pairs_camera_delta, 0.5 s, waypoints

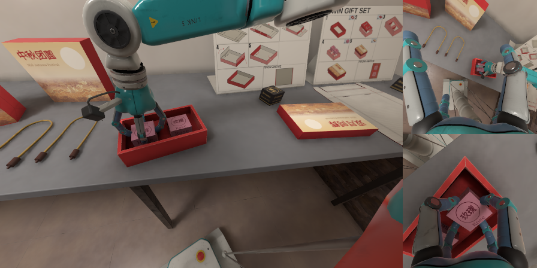R -151 -9 349, -12 71 69, -34 -69 64, 52, tips 0 -33 122, 32 0 123, 0 33 123, -33 0 123. L -329 -138 15, 3 13 99, 13 -98 13, 126, tips 0 72 123, 96 0 108, 0 -73 123, -95 0 110. Base. Head -29 46. Camera 293, 0 -70 -72

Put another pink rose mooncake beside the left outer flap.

R: position x=-1 y=+3 z=+4 rotation rx=-1.1 ry=+0.0 rz=-0.2 grip=-15 thumb thumb_x=+0 thumb_y=+14 thumb_z=-5 index index_x=-26 index_y=+0 index_z=-11 middle middle_x=+0 middle_y=-26 middle_z=-10 ring ring_x=+27 ring_y=+0 ring_z=-11 | L: position x=+0 y=+0 z=+0 thumb thumb_x=+0 thumb_y=+1 thumb_z=+0 index index_x=+0 index_y=+0 index_z=+0 middle middle_x=+0 middle_y=+0 middle_z=+0 ring ring_x=-2 ring_y=+0 ring_z=-2 | base forward=+0 left=+0 turn_left=+0.0 | head pan=+0.2 tilt=-0.1
